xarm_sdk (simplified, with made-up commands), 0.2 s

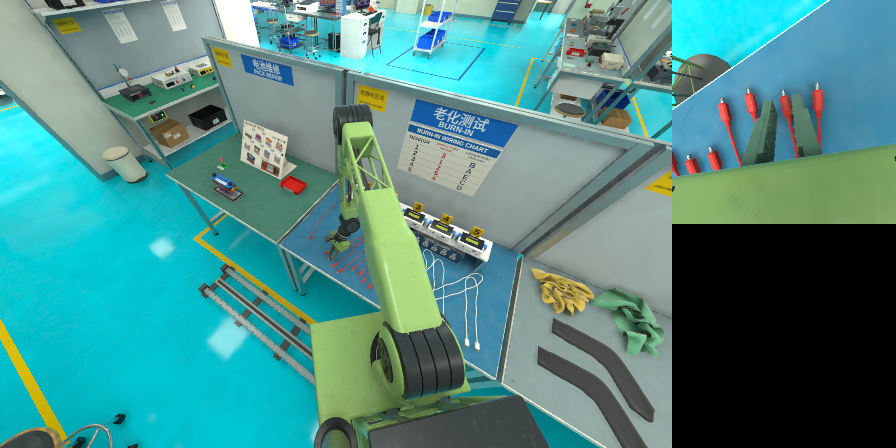R 617 106 23, -25 44 -86, 87 49 0, 21. Base. Head -10 52. Camera 14 182 1088, 61 -11 -79, -17 -99 0
arm.set_servo_cartesian([617.1, 105.7, 22.9, 180.0, -30.3, 119.4])
arm.set_gripper_position(169)
base.move(0.0, 0.0, 0.0)
head.move(-9.9, 52.0)

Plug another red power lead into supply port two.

arm.set_servo_cartesian([617.2, 106.7, 12.9, 180.0, -30.3, 119.3])
